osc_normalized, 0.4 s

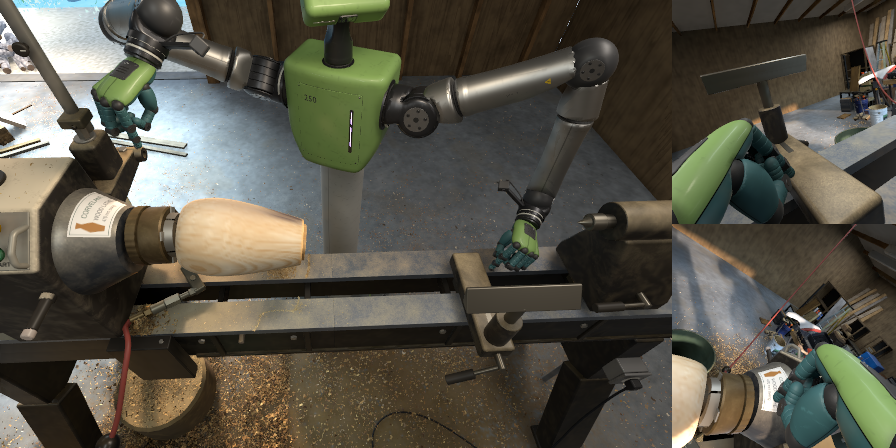R 512 -212 422, 24 -6 -97, 97 -6 25, 0, tips 21 44 80, 17 47 124, 6 43 75, -10 40 67, -22 39 60. L 262 509 73, 54 -37 -75, -84 -20 -50, 0, tips 21 -44 80, 17 -48 125, 7 -44 74, -10 -40 66, -22 -39 60. Camera 870 318 812, -61 -24 -76, -37 93 1

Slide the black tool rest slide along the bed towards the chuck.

[0.000, 0.000, 0.000, 0.000, 0.000, 0.000, 1.00, 0.000, 0.000, 0.000, 0.000, 0.000, 0.000, 0.000, 0.000, 0.000, 0.000, 0.000, 0.000, 0.000, 0.000, 0.000, -0.037, 0.085, -0.034, 0.019, 0.037, 0.036, 1.00, 0.000, 0.000, 0.000, 0.000, 0.000, 0.000, 0.000, 0.000, 0.000, 0.000, 0.000, 0.000, 0.000, 0.000, 0.000]
